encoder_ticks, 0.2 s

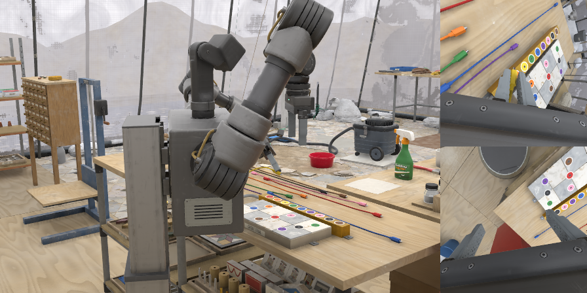R joints 150 1 -97 110 -56 53 -147, 315 28 372, 0 0 -100, 0 100 0, 110. L joints 14 111 -47 101 -20 48 -83, 372 559 139, 34 -61 -72, -37 -79 49, 13. Torso joints 731. Base. Camera -41 -1379 659, 10 97 -21, 99 -10 -2
3752,2055,947,3298,1413,2648,373,110,2208,3311,1508,3192,1820,2595,1106,13,731,0,0,2048

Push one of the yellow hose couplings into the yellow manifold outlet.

3752,2055,946,3297,1414,2648,372,110,2135,3328,1634,3191,1708,2611,1240,0,731,0,0,2048
